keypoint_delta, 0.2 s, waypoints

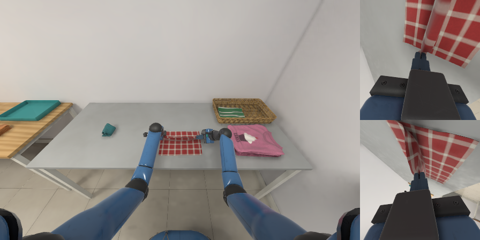R 136 688 572, -59 67 45, 2 56 -83, 2. L -140 703 601, 0 86 50, 0 50 -86, 3. Base. Head 0 42. Camera 1600, 0 67 74, 100 0 0

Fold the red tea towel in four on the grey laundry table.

R500515488501500502506507497 L499510495498503495498508488 B500500500
